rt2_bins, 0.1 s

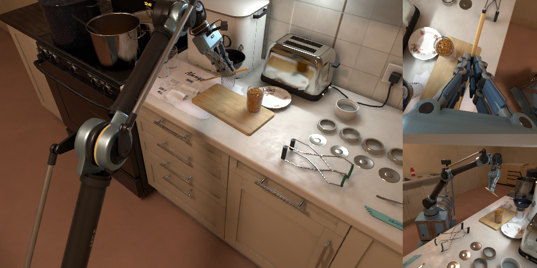R 780 674 238, 50 -26 -82, -61 -78 -13, 6. Camera 621 -323 858, 5 73 -68, 100 -8 -2

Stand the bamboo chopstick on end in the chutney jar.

0 138 132 136 122 117 134 255
